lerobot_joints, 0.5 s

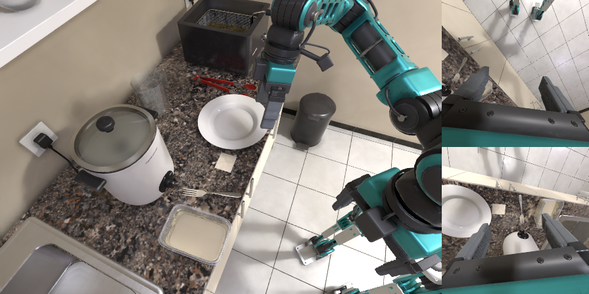R joints 4 104 26 112 -64 95 -129, 356 -370 297, 23 14 -96, 34 91 21, 94. L joints 124 4 -87 86 -56 97 -95, 342 -61 313, 0 0 -100, 0 100 0, 94. Torso joints 244. Camera 565 -45 709, -16 -54 -83, -93 36 -6
{"right_j1.pos": 3.6, "right_j2.pos": 104.5, "right_j3.pos": 25.7, "right_j4.pos": 111.8, "right_j5.pos": -63.5, "right_j6.pos": 95.0, "right_j7.pos": -128.8, "right_grip.pos": 100, "left_j1.pos": 124.2, "left_j2.pos": 4.1, "left_j3.pos": -86.7, "left_j4.pos": 86.2, "left_j5.pos": -56.1, "left_j6.pos": 97.0, "left_j7.pos": -94.6, "left_grip.pos": 100, "t1.pos": 243.9}

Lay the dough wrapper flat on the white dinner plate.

{"right_j1.pos": -2.1, "right_j2.pos": 81.8, "right_j3.pos": 27.9, "right_j4.pos": 115.5, "right_j5.pos": -85.0, "right_j6.pos": 89.5, "right_j7.pos": -112.1, "right_grip.pos": 100, "left_j1.pos": 124.1, "left_j2.pos": 4.1, "left_j3.pos": -86.8, "left_j4.pos": 86.3, "left_j5.pos": -56.2, "left_j6.pos": 96.9, "left_j7.pos": -94.6, "left_grip.pos": 100, "t1.pos": 245.1}
